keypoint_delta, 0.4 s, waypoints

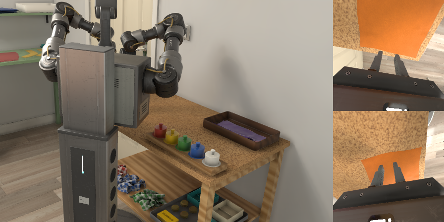R -173 586 1713, 0 100 0, -76 0 -65, 27. L -302 586 1875, 0 100 0, -76 0 -65, 33. Base. Camera 687, 2 36 93, 100 -6 0

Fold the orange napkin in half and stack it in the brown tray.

R493586503520500519478500480 L490585499484501485515501515 B500500500
